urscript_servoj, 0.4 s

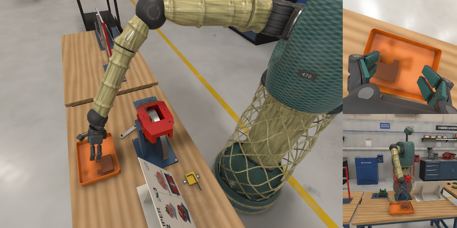R joints 102 37 11 68 -50 -18 -147, 863 -617 111, 31 -13 -94, -41 -91 0, 101. Torso joints 801. Base. Camera 986 34 944, -51 -47 -72, -68 73 1
servoj([1.7748, 0.6427, 0.1995, 1.1902, -0.8691, -0.3149, -2.5713])
rq_move(26)
set_torso([0.801])
set_base([0.000, 0.000, 0.0000])

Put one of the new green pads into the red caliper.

servoj([2.0059, 0.7199, -0.0295, 1.4334, -0.9593, -0.1707, -2.5262])
set_base([0.000, 0.000, 0.0005])
